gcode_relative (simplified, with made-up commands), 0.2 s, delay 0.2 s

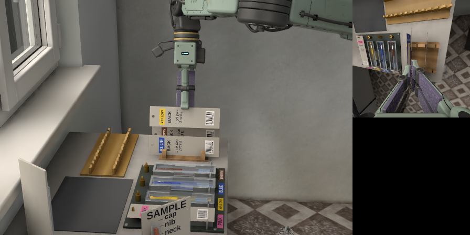R 672 66 128, -7 32 -94, 19 -93 -33, 0. Base. Camera 314 1298 633, 27 -88 -39, -96 -30 0

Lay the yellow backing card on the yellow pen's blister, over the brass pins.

G91 G1 X-7.8 Y38.8 Z-12.2 A8.7 B1.6 C0.1 S0.0
